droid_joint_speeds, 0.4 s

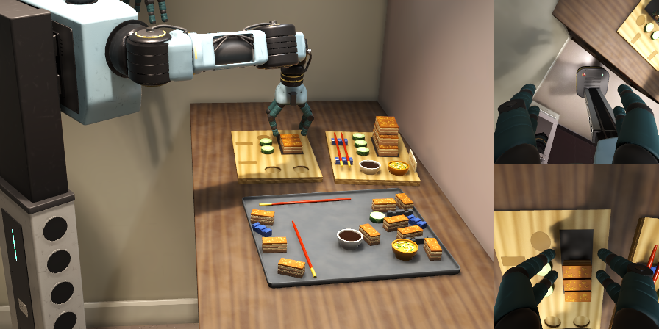R joints 91 21 -111 66 100 -67 79, 579 -113 55, 5 7 -100, 81 -59 0, 59, tips 19 -38 131, 19 38 131, -19 38 131, -19 -37 131. L joints 148 59 -117 122 -54 97 -32, 349 219 335, 0 0 -100, 0 -100 0, 112, tips 19 66 131, 19 -66 131, -19 -66 131, -19 66 131. Torso joints 734. Base. Camera -676 -1403 789, 59 69 -43, 76 -65 2

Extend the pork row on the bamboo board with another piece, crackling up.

[0.30, 0.53, -0.18, 0.77, -0.03, -0.05, 0.31, 0.46, 0.000, 0.000, 0.000, 0.000, 0.000, 0.000, 0.000, 0.000, 0.000, 0.000, 0.000, 0.000, 0.01, -0.01, 0.01, -0.01, 0.01, 0.01, 0.00, 0.00, 0.000, 0.000, 0.000, 0.000, 0.000, 0.000, 0.000, 0.000, 0.000, 0.000, 0.000, 0.000, -0.005, 0.000, 0.000, 0.000]
